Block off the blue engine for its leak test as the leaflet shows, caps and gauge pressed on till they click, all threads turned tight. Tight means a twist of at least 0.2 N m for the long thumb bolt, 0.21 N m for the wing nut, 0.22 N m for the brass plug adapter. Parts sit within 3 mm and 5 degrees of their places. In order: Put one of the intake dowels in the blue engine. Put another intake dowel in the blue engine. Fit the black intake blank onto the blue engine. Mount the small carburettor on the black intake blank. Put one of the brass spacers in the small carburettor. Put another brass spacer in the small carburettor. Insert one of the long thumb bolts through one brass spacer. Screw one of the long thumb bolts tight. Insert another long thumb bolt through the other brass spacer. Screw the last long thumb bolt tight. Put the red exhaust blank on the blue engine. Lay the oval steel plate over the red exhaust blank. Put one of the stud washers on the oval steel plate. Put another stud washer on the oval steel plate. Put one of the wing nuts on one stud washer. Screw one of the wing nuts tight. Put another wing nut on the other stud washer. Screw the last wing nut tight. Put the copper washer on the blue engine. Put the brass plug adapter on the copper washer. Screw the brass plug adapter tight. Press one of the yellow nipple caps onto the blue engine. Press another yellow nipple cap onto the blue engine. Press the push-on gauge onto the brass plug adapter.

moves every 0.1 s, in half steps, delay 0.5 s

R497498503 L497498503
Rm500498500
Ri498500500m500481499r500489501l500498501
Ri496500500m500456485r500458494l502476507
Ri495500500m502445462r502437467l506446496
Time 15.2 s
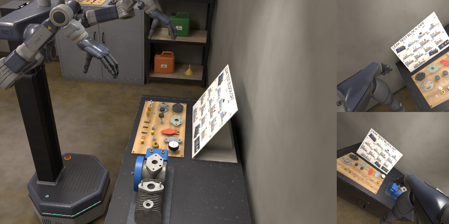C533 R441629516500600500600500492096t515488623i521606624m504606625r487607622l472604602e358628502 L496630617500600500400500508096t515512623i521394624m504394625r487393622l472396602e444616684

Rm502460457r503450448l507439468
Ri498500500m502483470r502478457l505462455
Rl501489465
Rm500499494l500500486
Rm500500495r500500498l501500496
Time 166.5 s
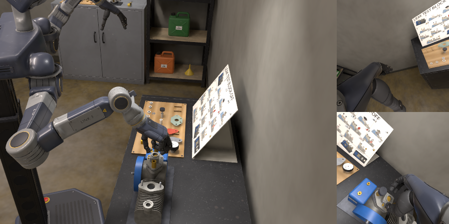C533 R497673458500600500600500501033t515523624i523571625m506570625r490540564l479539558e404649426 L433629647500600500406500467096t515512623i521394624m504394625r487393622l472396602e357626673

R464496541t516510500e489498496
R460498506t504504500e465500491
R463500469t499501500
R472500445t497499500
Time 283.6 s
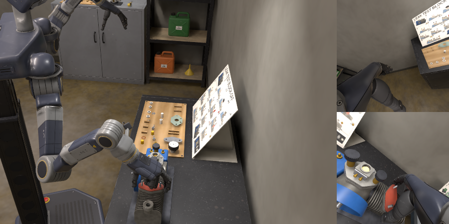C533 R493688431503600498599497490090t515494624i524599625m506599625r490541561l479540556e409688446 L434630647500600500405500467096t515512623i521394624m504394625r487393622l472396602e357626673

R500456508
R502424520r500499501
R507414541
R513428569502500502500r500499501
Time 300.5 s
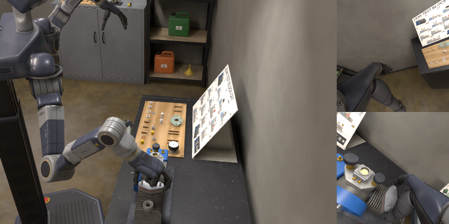C533 R493686431500600499600500491083t515497624i523595626m506595626r490543556l478542551e412687446 L434630647500600500405500467096t515512623i521394624m504394625r487393622l472396602e357626673

Ri501500500r500501503l501499503
Rr500500502
Rr500500502l500500502
R498494500
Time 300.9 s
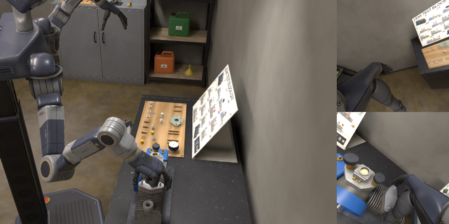C533 R493686431500600499600500491090t515495624i523600626m506599626r490540561l478540555e412687446 L434630647500600500405500467096t515512623i521394624m504394625r487393622l472396602e357626673

R498488500
R498488500
hold
hold
R496498501
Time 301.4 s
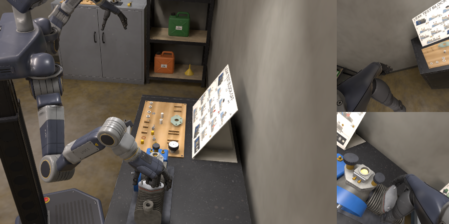C533 R493686431500600499600500491090t515494624i524600626m506599626r490540565l479539559e412687446 L434630647500600500405500467096t515512623i521394624m504394625r487393622l472396602e357626673

Ri499500500m500499499
Rt500498500i497502500m499483497
Rt500496499i494504499m498461483
Rt500494499i493505499m499452462
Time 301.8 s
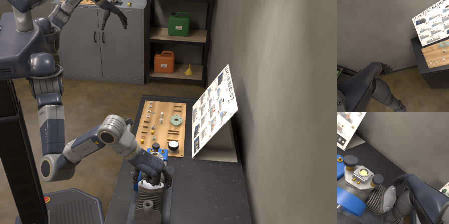C533 R493685431500600499600500491090t515494624i524600626m506599626r490540566l479539559e413686445 L434630647500600500405500467096t515512623i521394624m504394625r487393622l472396602e357626673

R496500501500500500500m501460457
Ri497502499
hold
Rm501499493
hold
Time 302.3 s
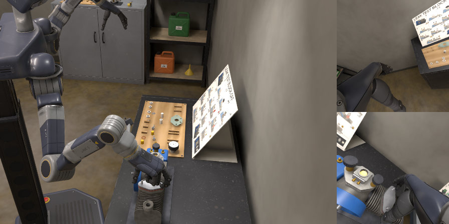C533 R493685431500600499600499491080t515492624i519603625m504570616r490540566l479539559e413686445 L434630647500600500405500467096t515512623i521394624m504394625r487393622l472396602e357626673

hold
hold
hold
hold
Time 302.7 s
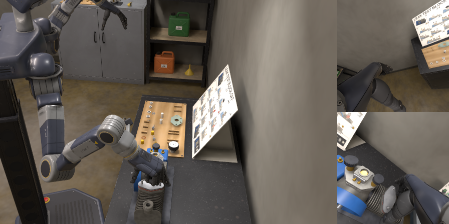C533 R493685431501600499600499491071t515488623i515605624m505544579r490540566l479539559e413686446 L434630647500600500405500467096t515512623i521394624m504394625r487393622l472396602e357626673

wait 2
R498464519496488499500t500512501i500493501
R496436538490474500500t500516500i500488501
R494444548490470500500t500514498i500488501
R493468551494474499500t500511492i500493498
R493480553496474499500t500512485i500491489
R495482552494474499500t500510486i500489483
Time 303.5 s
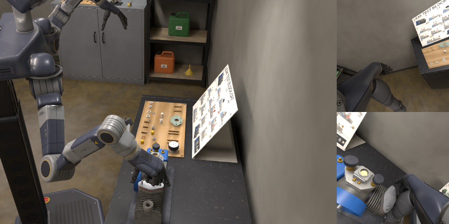C533 R493685431501600499600499491071t515488623i515605624m506544574r490540566l479539559e413686446 L434630647500600500405500467096t515512623i521394624m504394625r487393622l472396602e357626673

R493488553494478499500t501511490i501490484e508494498
R493494555496478499500t501510496i501490492
R493496553496478499500i502490498
R492498559496478499500t500503500i500495500
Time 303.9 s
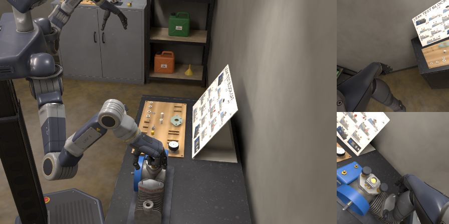C533 R493674440502600493600499510046t516506621i515590626m506544574r490540566l479539559e417681443 L434630647500600500405500467096t515512623i521394624m504394625r487393622l472396602e357626673

R492500577493476497500i500496500e502496498
R490504598491472496500t500499500i500498500e503494497
R488510607489472494500t500501500e515504511
R489514611490476494500t500500499i500498499e525512521
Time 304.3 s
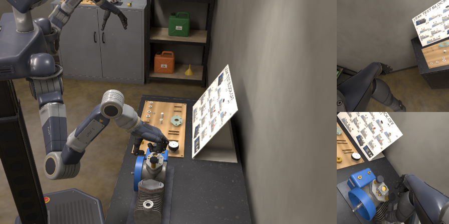C533 R492672452504599489596499528024t517521607i516576608m506544574r490540566l479539559e418681443 L434630647500600500405500467096t515512623i521394624m504394625r487393622l472396602e357626673

R489516609490482494500t501504499i501495499m500500497r500500498l500500498e530510524
R488520607490488494500t500501500i500499500m500500499r499500500l500500501e533510528
R490524606492494493500t500503499i500498499m500500499r500500499l501500500e538508533
R490526606492498493500t500500501i499503501m500500502r500500501l500500501e544504535
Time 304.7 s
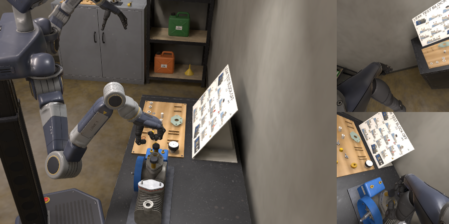C533 R491672468509598484589500545018t517524607i517569608m506544574r490540566l479539559e420680443 L434630647500600500405500467096t515512623i521394624m504394625r487393622l472396602e357626673

R490528604490502492500e554500542
R490530604490506492500t500499501e560496552
R490530604492512493500t500499500e565494564
R491534602490518494500e568490577
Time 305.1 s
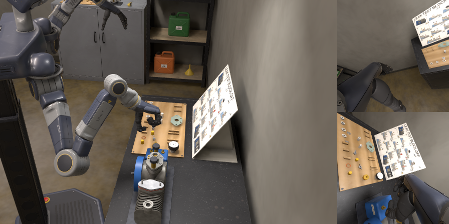C533 R489676492516596478582500557014t517526606i518565607m506544573r490540565l478539558e426682449 L434630647500600500405500467096t515512623i521394624m504394625r487393622l472396602e357626673

R491538602490522494500e565490592
R491540602490524494500e557490604
R492542596490526494500e544492611
R491542592491528496500e549466604
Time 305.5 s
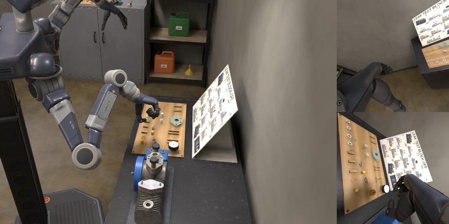C533 R488682515520593470583500556015t517526607i517568608m506544574r490540566l478539559e438682458 L434630647500600500406500467096t515512623i521394624m504394625r487393622l472396602e356626673

R494538575491526498500e556430580
R498530556493522497500e548422563
R497528544496520499500e532438561
R495528542498520498500e516458564
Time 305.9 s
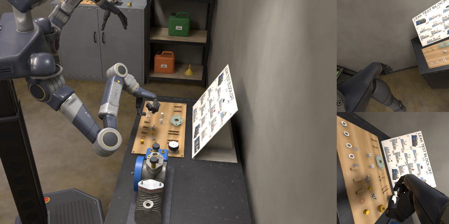C533 R486690537519590461590500543015t517526607i517568608m506544574r490540566l478539559e452680478 L434630647500600500405500467096t515512623i521394624m504394625r487393622l472396602e356626673

R497530542496520499500e506474564
R498536539496520499500e497486564
R498538537496520499500e490498566
R499538535496520499500e484506559
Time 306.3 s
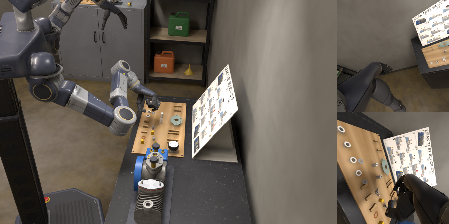C533 R485698554512586451597500524015t517526607i517568608m506544574r490540566l478539559e462668496 L434630648500600500405500467096t515512623i521394624m504394625r487393622l472396602e356626673

R497538523498516500500
R498534511500512500500
R498522502
hold
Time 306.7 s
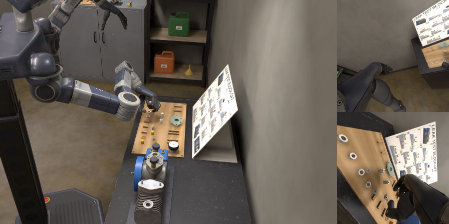C533 R485706563505584446600500509015t517526607i517568608m506544574r490540566l478539559e464662511 L434630647500600500405500467096t515512623i521394624m504394625r487393622l472396602e356626673

R498500498
hold
R500500498
R500508490504500499500
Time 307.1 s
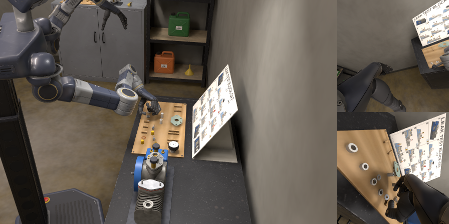C533 R484714569498583444600500496015t517526607i517568608m506544574r490540566l478539559e461664521 L434630648500600500406500467096t515512623i521394624m504394625r487393622l472396602e356626673

R500520480508500500500
R500520480512500499500
R499512486512500499500
R496506493508500500500
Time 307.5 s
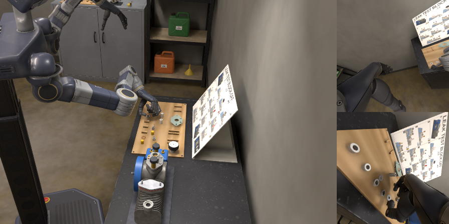C533 R484715569498583444600499496015t517526607i517568608m506544574r490540566l478539559e460665521 L434630647500600500405500467096t515512623i521394624m504394625r487393622l472396602e356626673

hold
hold
hold
hold
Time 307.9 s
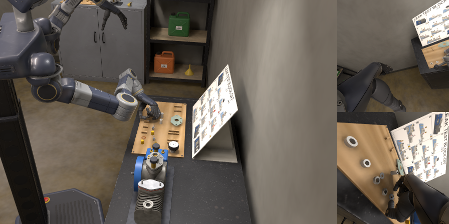C533 R484719567498586450600499496015t517526607i517568608m506544574r490540566l478539559e461667516 L434630647500600500405500467096t515512623i521394624m504394625r487393622l472396602e356626673

hold
R501498496
R501500494
hold
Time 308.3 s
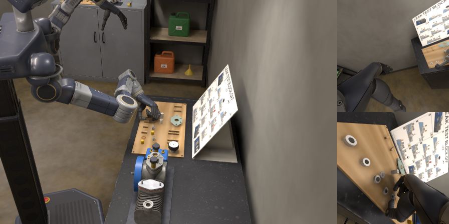C533 R484719566498587452600500496015t517526607i517568608m506544574r490540566l478539559e461669514 L434630647500600500405500467096t515512623i521394624m504394625r487393622l472396602e356626673

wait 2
R499498496498510500500
R497498497498518500500
R498498498498520500500
R498498498498520500500
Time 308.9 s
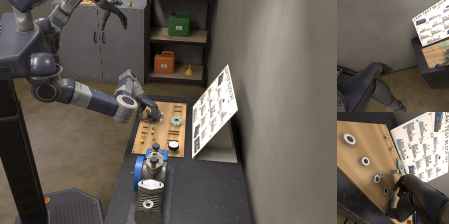C533 R484719566498587451600500496015t517526607i517568608m506544574r490540566l478539559e461669513 L434630647500600500405500467096t515512623i521394624m504394625r487393622l472396602e356626673

R498498498500512500500
hold
hold
Rt501505500i501495500
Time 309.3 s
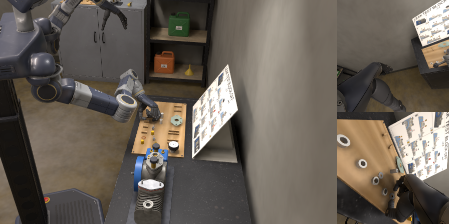C533 R484719566494587451599500487016t517526607i517568608m506544574r490540566l478539559e460669515 L434630647500600500405500467096t515512623i521394624m504394625r487393622l472396602e356626673

hold
Rt500504500i501495500
Rt500502500i501495500
Ri500495500
Rt500502500i500495500
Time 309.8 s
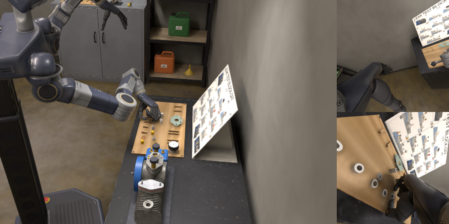C533 R484719566490587451598500480016t517526607i517568608m506544574r490540566l478539559e459669518 L434630647500600500405500467096t515512623i521394624m504394625r487393622l472396602e356626673

Rt500503500i500495500
Rt500504500i501495500
Rt500499499i500499499
Rt500502498i501496497m500500498r500500499l501500499
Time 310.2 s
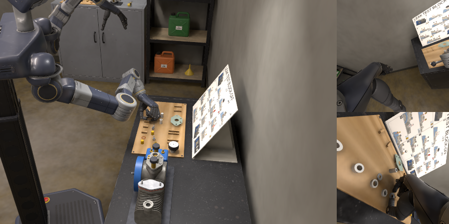C533 R484719566490587451598500480008t518531607i518562608m506544574r490540566l478539559e459669518 L434630647500600500405500467096t515512623i521394624m504394625r487393622l472396602e356626673

Rt500503497m500500497r500500497l501500497
Ri501496498m500500497
Rt500503499i500497499m500500497r500500497l501500497
Rt500503502i500497502m500500503r500500503l500500503
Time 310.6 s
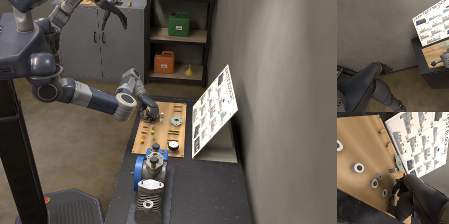C533 R484719566490587451598500480003t518533607i518558609m506544574r490540566l478539559e459669518 L434630647500600500405500467096t515512623i521394624m504394625r487393622l472396602e356626673

Rt500503502i500498502
Rt500503501
Rt500504500
Rt500504500
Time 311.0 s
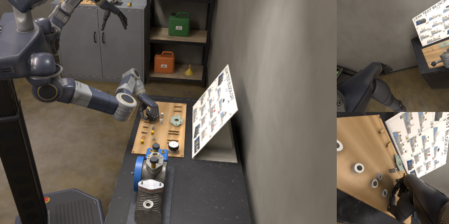C533 R484719566490587451598500480000t518535605i519554606m506544572r490540563l479539557e459669518 L434630647500600500405500467096t515512623i521394624m504394625r487393622l472396602e356626673

R500498498t500495500i499509500
R500492498t500487500i498518499
R499486496504500499500t500486501i498515500e507490494
R498480498518496496500e511494473
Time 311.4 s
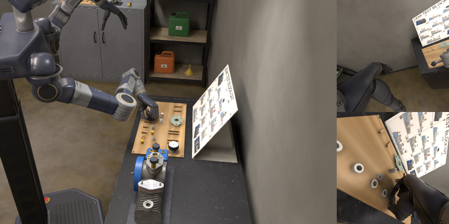C533 R484719566490587451598500480000t518538606i519551608m507543574r490540566l479539560e459669518 L434630647500600500405500467096t515512623i521394624m504394625r487393622l472396602e356626673

R496480499529492494500t500497499e509504455
R496486499534492495500t500499499e504512444
R497492497534492495500
R497496497534492497500
